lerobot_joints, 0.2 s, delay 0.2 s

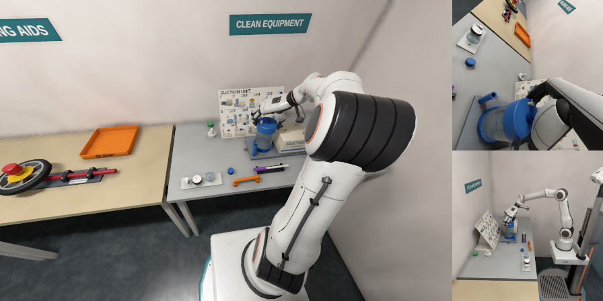R joints 29 13 98 26 69 -136, 634 -164 192, 29 -16 -94, 49 87 1, 99, tips 21 5 177, 34 126 178, 9 126 178, -15 61 79, -31 59 72. Torso joints 465. Base. Camera 20 144 691, 67 -9 -74, -14 -99 0
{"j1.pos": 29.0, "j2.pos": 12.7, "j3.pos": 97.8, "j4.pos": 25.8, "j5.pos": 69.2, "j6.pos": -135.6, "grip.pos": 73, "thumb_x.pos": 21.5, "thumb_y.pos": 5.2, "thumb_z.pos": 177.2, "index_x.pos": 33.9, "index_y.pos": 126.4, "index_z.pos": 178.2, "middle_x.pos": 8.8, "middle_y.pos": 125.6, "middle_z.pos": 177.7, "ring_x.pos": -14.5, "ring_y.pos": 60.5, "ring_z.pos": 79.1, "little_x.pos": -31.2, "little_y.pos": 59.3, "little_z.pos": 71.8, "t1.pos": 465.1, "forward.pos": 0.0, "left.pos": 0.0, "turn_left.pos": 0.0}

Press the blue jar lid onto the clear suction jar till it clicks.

{"j1.pos": 29.0, "j2.pos": 12.9, "j3.pos": 98.8, "j4.pos": 26.7, "j5.pos": 68.1, "j6.pos": -136.2, "grip.pos": 62, "thumb_x.pos": 23.2, "thumb_y.pos": 42.5, "thumb_z.pos": 175.0, "index_x.pos": 32.7, "index_y.pos": 107.0, "index_z.pos": 177.5, "middle_x.pos": 8.6, "middle_y.pos": 106.3, "middle_z.pos": 175.1, "ring_x.pos": -14.1, "ring_y.pos": 60.3, "ring_z.pos": 79.4, "little_x.pos": -30.6, "little_y.pos": 59.3, "little_z.pos": 71.8, "t1.pos": 465.1, "forward.pos": -0.1, "left.pos": 0.0, "turn_left.pos": 0.0}
